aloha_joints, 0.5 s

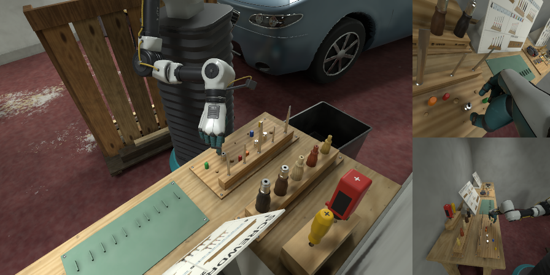R joints -3 27 101 -8 -86 78, 380 -468 65, 4 1 -100, 30 -95 0, 23, tips 15 21 124, 15 73 126, 7 43 74, -10 41 66, -21 39 59. Torso joints 432. Base. Camera 654 -923 598, -43 60 -68, 85 51 -9
[-0.060, 0.479, 1.761, -0.146, -1.494, 1.353, 0.23, 0.015, 0.021, 0.124, 0.015, 0.073, 0.126, 0.007, 0.043, 0.074, -0.010, 0.041, 0.066, -0.021, 0.039, 0.059, 0.432, 0.000, 0.000, 0.000]

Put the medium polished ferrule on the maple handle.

[-0.042, 0.426, 1.658, -0.198, -1.405, 1.353, 0.12, 0.015, 0.027, 0.124, 0.015, 0.063, 0.126, 0.006, 0.043, 0.073, -0.010, 0.040, 0.065, -0.021, 0.039, 0.059, 0.432, 0.000, 0.000, 0.000]
